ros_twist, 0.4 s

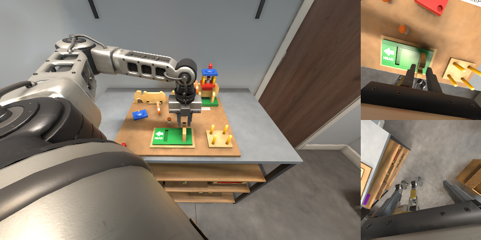R 368 -285 1159, 0 0 -100, 0 -100 0, 110. L 352 280 964, 0 1 -100, 70 -71 0, 28. Base. Head 44 45. Camera 98 56 1318, 51 49 -71, 69 -72 0

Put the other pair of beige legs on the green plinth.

right_twist: {linear: {x: 0.000, y: 0.000, z: 0.000}, angular: {x: 0.00, y: 0.00, z: 0.00}}
right_gripper: {position: 0.110}
left_twist: {linear: {x: 0.125, y: 0.170, z: 0.058}, angular: {x: 0.00, y: 0.00, z: 0.52}}
left_gripper: {position: 0.038}
cmd_vel: {linear: {x: 0.000, y: 0.000}, angular: {z: 0.000}}
head: {pan: 0.00, tilt: 0.00}
